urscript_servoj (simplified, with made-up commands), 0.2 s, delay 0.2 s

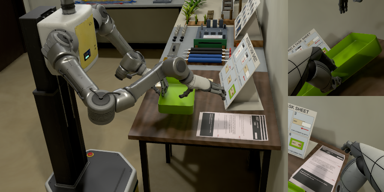R joints 51 51 -51 110 50 -62 66, 694 -139 204, -4 34 -94, 99 11 0, 104, tips 6 -39 115, 25 142 112, 7 143 112, -12 143 108. L joints 23 25 -69 131 -22 -101 73, 468 52 100, 28 0 -96, -96 -1 -28, 0, tips 17 -44 133, 25 -57 136, 7 -56 135, -11 -56 131. Torso joints 712. Base. Camera 835 -1506 1000, -25 83 -49, 97 24 -7
right: servoj([0.8973, 0.8916, -0.8828, 1.9139, 0.8722, -1.0901, 1.1501])
right: rq_move(0)
right: set_thumb([0.006, -0.039, 0.115])
right: set_index([0.025, 0.142, 0.112])
right: set_middle([0.007, 0.143, 0.112])
right: set_ring([-0.012, 0.143, 0.108])
left: servoj([0.4072, 0.4446, -1.2107, 2.2872, -0.3898, -1.7620, 1.2713])
left: rq_move(255)
left: set_thumb([0.017, -0.044, 0.133])
left: set_index([0.025, -0.057, 0.136])
left: set_middle([0.007, -0.056, 0.135])
left: set_ring([-0.011, -0.056, 0.131])
set_torso([0.712])
set_base([0.000, 0.000, 0.0000])

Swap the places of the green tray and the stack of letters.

right: servoj([0.8977, 0.8917, -0.8829, 1.9144, 0.8718, -1.0910, 1.1506])
right: set_ring([-0.011, 0.143, 0.108])
left: servoj([0.4095, 0.4573, -1.2192, 2.2923, -0.4112, -1.7543, 1.2783])
left: set_thumb([0.019, -0.077, 0.116])
left: set_index([0.019, -0.032, 0.123])
left: set_middle([0.005, -0.048, 0.130])
left: set_ring([-0.011, -0.050, 0.129])
set_base([0.000, 0.000, 0.0002])
